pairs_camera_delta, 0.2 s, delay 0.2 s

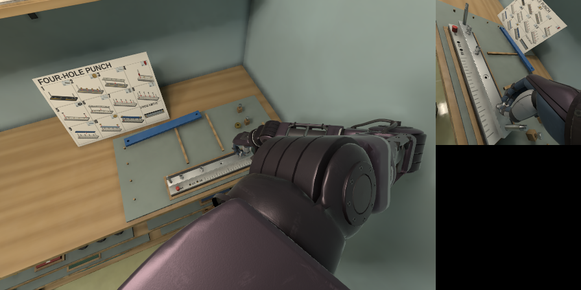R 88 30 747, 7 57 82, -79 -47 39, 6, tips 13 30 104, 20 49 104, 5 49 105, -8 36 47, -18 35 43. Base. Head -48 60. Camera 762, 0 -50 -87

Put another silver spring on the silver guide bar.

position x=+0 y=+2 z=+4 rotation rx=+1.6 ry=+0.3 rz=-0.2 grip=-6 thumb thumb_x=+1 thumb_y=+9 thumb_z=-3 index index_x=-1 index_y=-3 index_z=-1 middle middle_x=+0 middle_y=-6 middle_z=-3 ring ring_x=+0 ring_y=+0 ring_z=+0 little little_x=+1 little_y=-1 little_z=+1 | head pan=+0.1 tilt=-0.1
